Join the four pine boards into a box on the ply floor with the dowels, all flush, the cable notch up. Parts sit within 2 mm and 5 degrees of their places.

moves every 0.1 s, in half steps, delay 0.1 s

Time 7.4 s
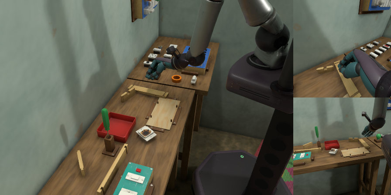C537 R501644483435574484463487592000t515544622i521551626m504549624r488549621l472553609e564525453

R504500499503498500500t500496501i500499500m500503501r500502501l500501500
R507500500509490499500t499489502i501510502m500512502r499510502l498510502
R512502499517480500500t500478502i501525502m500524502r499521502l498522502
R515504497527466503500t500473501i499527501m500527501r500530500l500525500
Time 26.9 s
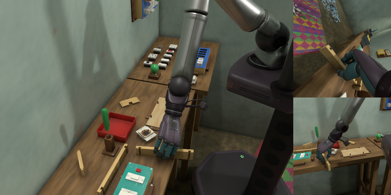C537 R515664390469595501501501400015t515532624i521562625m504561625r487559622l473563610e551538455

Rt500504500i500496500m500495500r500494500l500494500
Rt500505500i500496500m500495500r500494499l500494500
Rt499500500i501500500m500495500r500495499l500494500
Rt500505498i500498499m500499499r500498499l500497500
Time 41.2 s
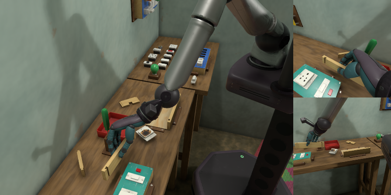C537 R479644378479583449403490524006t516537625i521560625m505557625r487553622l472555609e558534439

R620476601475494506500
R614488611483496504500
R601494622
R585500636496498501500
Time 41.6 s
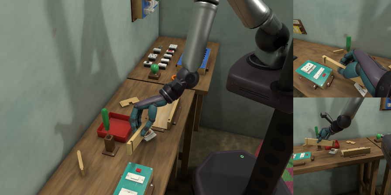C537 R497639395477575439403489523006t516537625i521560625m505557625r487553622l472555609e560528461

R563502646
R545504654502498499500
R526508655512498496500
R512516653523500494500t500522491
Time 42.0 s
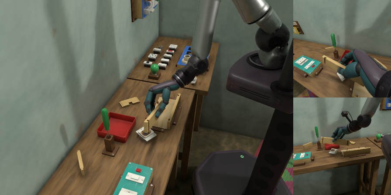C537 R507639419477575438403489523006t516537625i521560625m505557625r487553622l472555609e566525479

R502532638527502493500
R495548618527502493500
R492558593523502494500
R492562569519502496500
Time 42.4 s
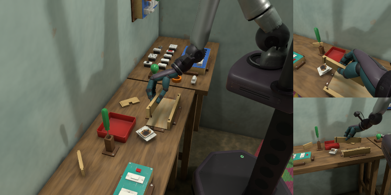C537 R507645442480584449403490522006t516537625i521560625m505557625r487553622l472555609e569524486

R495554545515502497500
R498542528
R500532514
R503526505
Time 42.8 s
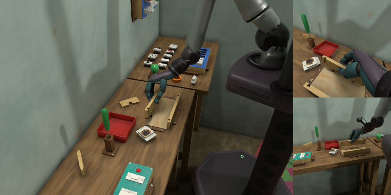C537 R505653450481588456403490522006t516537625i521560625m505557625r487553622l472555609e565529488

R502518499
R502512496
hold
hold
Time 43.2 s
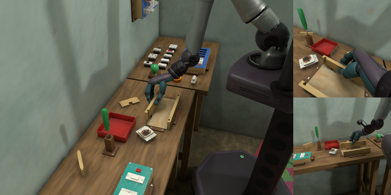C537 R506656451481588456403490522006t516537625i521560625m505557625r487553622l472555609e563531488

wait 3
Rt499522491
R501502494
hold
hold
R502500496
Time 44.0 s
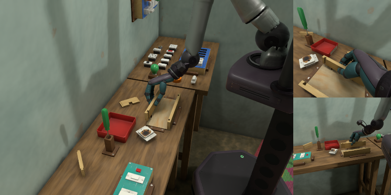C537 R505656451481588456403490522006t516537625i521560625m505557625r487553622l472555609e563531488

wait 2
R504500495502496503500
R505500494502492506500
R507500493504490509500
R507498493504490509500
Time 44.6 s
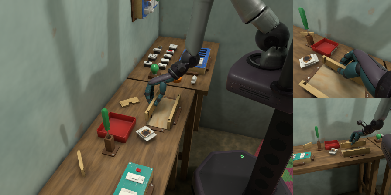C537 R505656450481588457403488520006t516537625i521560625m505557625r487553622l472555609e563531488

R507500493
R505502494
R504504495
R502504496
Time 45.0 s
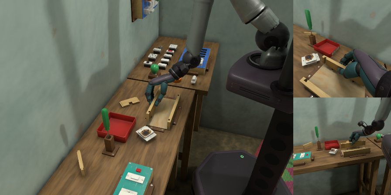C537 R506656450479588458403484516006t516537625i521560625m505557625r487553622l472555609e562532489

hold
hold
hold
R502504496
R504508495500500503500
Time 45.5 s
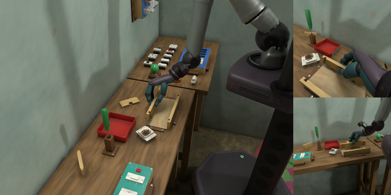C537 R506656450479588457403484516006t516537625i521560625m505557625r487553622l472555609e562532489

R504510495
R505510497
R503510498
R502510496
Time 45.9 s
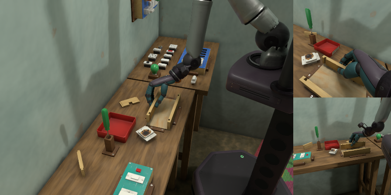C537 R506657450478588457403483516006t516537625i521560625m505557625r487553622l472555609e561534489

R502510496
R502510496t498521492
R503512498
R503512498
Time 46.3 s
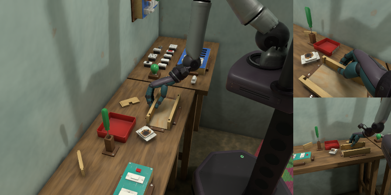C537 R506659450478588457403483516007t515537625i521560625m505557625r487553622l472555609e559535490

R502514496
R502514496
R502512496
R502510496
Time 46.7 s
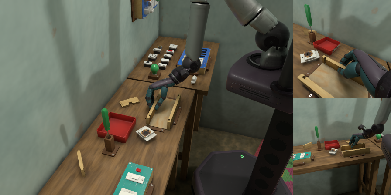C537 R506661450478588457403483516007t515537625i521560625m505557625r487553622l472555609e558537490

hold
R503500498
hold
hold
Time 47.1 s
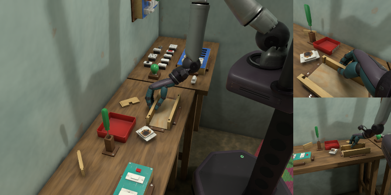C537 R506661450478588457403483516007t515537625i521560625m505557625r487553622l472555609e558537490

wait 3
R502500496t499511496i499494498m500497498r500498499
R502498496t501500500i500499500m500499500r500499500
R502496496t500498500i500502500m500502500r500502500l500502500
R504492495t500496500i500504500m500504500r500504500l500505500
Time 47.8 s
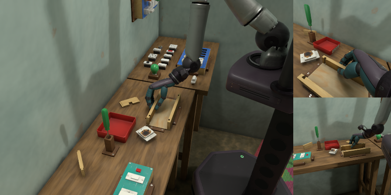C537 R506661450478588457403483516009t516535625i521560625m505557626r487554622l472555609e558537490

R504482495t500490499i500511500m500511500r500513500l499513500
R503468498t500478499i500522500m500519500r500522500l500522501
R503450498t500482500i500518500m500515500
R503440498i500508500m500512500r501511500l500513500
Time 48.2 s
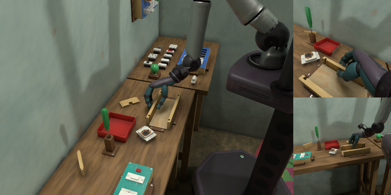C537 R506657450478588457403483516040t515519625i521577626m505572626r487571622l471574610e562532489

R503454498r500507500l501506499
R502474496
hold
R502498496
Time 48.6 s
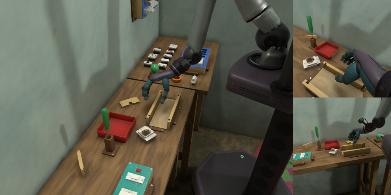C537 R506650450478588457403483516052t515513625i521580626m504580626r487581622l472582609e567527488

hold
hold
Ri500501500m500499499
Rt500495500i499508501m500489495r500494498l500499500
Rt499485500i496517500m500474481r501476488l502483498
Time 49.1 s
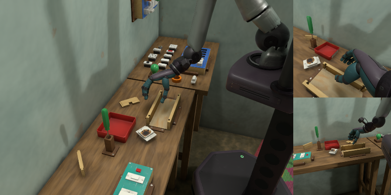C537 R506650450478588457403483516053t515512625i521583626m504577624r487579621l473582609e567527488

Rt500479499i495520499m501468463r502461465l506462484
Rt500481498i495516497m502478458r502469456l506459461
Rm501490471r502486460l503477457
Rr501498479l501494471
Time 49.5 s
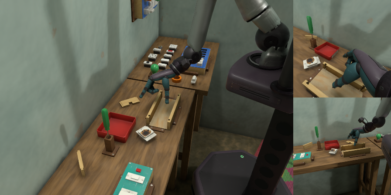C537 R506650450478588457403483516069t515489623i515602625m506544579r490540575l479537573e567527488

Rm500499496l500501490
Rr500500498l501500498
R498500497504498502500r500500499l501500498
R490500500512496504500r500500499
R478500503525490507500
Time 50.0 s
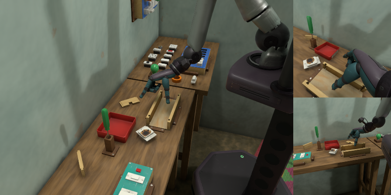C537 R506650450478588458403483515069t515488623i515602625m506544575r490540567l479538562e567527487

R466500507539486510500
R455500509550482512500l500501499
R449500511560478512500
R444498515566476510500
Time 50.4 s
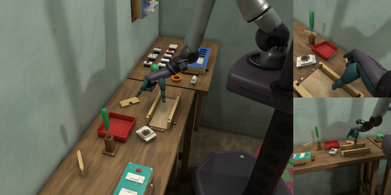C537 R500650452476594476403476503069t515488623i515602625m506543575r490540566l479539561e565525476

R443498516569474508500l500500499
R445500516571474504500
R447500518572474501500
R451502520569476498500
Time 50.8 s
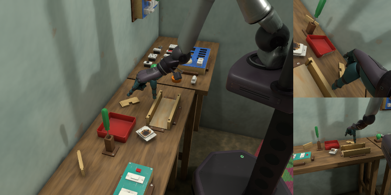C537 R490650457473596509405476479069t515488623i515602625m506544575r490540566l479539560e564524460

R455502519565478496500
R462506519559480493500
R469514515549484493500
R479522512537488494500
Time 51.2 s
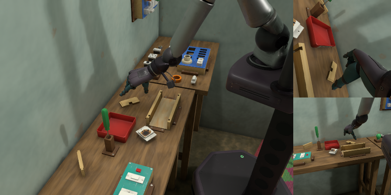C537 R483651462473588539409489461069t515488623i515602625m506544575r490540566l479539560e563528443

R486524508525492494500
R493520505517496496500
R498514501
hold
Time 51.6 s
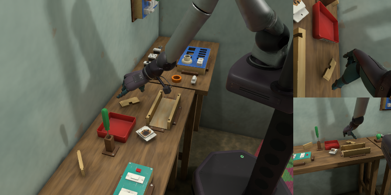C537 R480654464474583550410498456069t515488623i515602625m506544575r490540566l479539560e561532436

R502504499503500500500
hold
hold
hold
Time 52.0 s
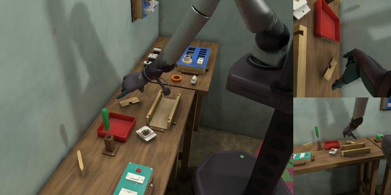C537 R480654464474582551410499456069t515488623i515602625m506544575r490540566l479539560e561533435

R504514499
R504528499
R503542500
R503550500
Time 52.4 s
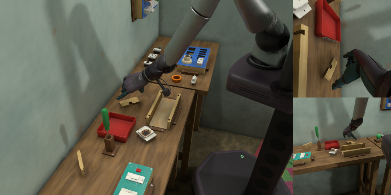C537 R480657464474582551410499456069t515488623i515602625m506544575r490540566l479539560e559535435

R503550500498502501500
R503546500
R503536500
R503526498500500500500
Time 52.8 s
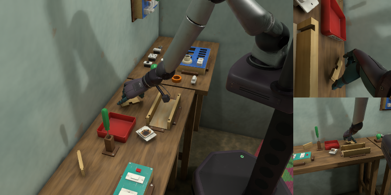C537 R480665465474582551410499457069t515488623i515602625m506544575r490540566l479539560e554541434

hold
R503508498
R503504498
hold
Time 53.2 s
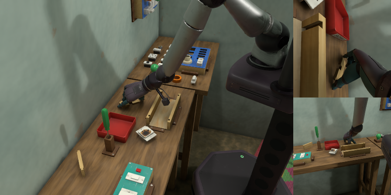C537 R480667465474582551410499457069t515488623i515602625m506544575r490540566l479539560e553542434

hold
hold
Rt500504501i500495500
hold
Rt500508501i500497500
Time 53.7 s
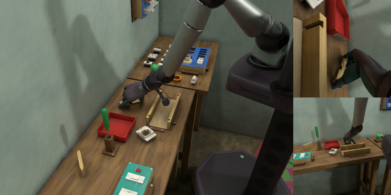C537 R480667465474582551410499457063t515491624i515595627m506543575r490540566l479539560e553542434

Ri500503499
Rt500504501m500500499
Rt500507502i500498500m500500497r500500498l500501498
Rt500511502i500493501r500500497l501500497
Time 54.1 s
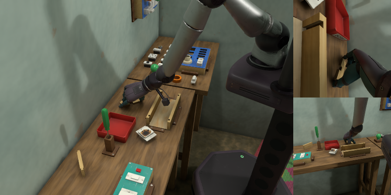C537 R480667465474582551410499457060t515494624i515595627m506544573r490540566l479539559e553542434

Rm500500497r500500497l501500497
Rt500512502m500500497r500500497l501501497
Rm500500497r500500497l501500497
Rm500500497r500500497l500500498
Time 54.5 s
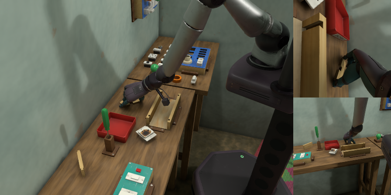C537 R480667465474582551410499457059t515494624i515594627m506544570r490540562l479540556e553542434

Rm500500497r500500497l500500498
hold
Rm500500497r500501497l500501498
hold
Rm500500497
hold
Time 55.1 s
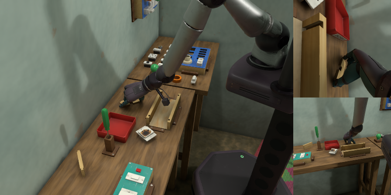C537 R480667465474582551410499457059t515494625i515594627m506544564r490541557l479540552e553542434

R504502499m500501498r499501499l500501499
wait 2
R504482499r500502499
R503460500498500501500
R503432500490504507500
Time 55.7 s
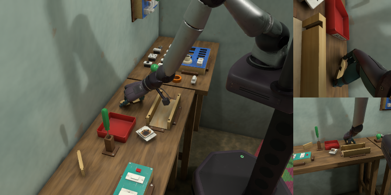C537 R480665465474582551410498457054t515498625i515590628m506545563r490543556l478541551e554540435

R504422502479508512500t500509501
R503436505465514520500
R504460509456518524500t500494498i500513497m500499512r500497510l501498509
R503482508456518524500t500493498i500513497
